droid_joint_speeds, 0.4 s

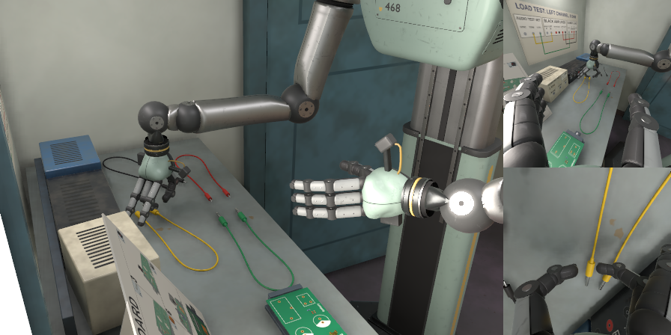R joints 10 4 25 84 0 -94 -45, 495 -425 29, 3 0 -100, 94 33 3, 24, tips 0 -22 129, 23 103 129, 0 20 131, -23 101 131. L joints 7 37 -12 107 -63 19 119, 463 66 283, 15 -97 -17, -99 -15 0, 126, tips 0 76 145, 23 -74 147, 0 -74 147, -23 -74 147. Torso joints 829. Base. Camera 1062 538 691, -60 -66 -45, -74 67 0

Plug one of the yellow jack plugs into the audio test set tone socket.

[0.04, 0.02, 0.05, -0.10, -0.09, 0.06, -0.12, 0.81, 0.000, 0.000, 0.000, 0.000, 0.000, 0.000, 0.000, 0.000, 0.000, 0.000, 0.000, 0.000, 0.00, 0.00, 0.00, 0.00, 0.00, 0.00, 0.00, 0.00, 0.000, 0.000, 0.000, 0.000, 0.000, 0.000, 0.000, 0.000, 0.000, 0.000, 0.000, 0.000, 0.000, 0.000, 0.000, 0.000]
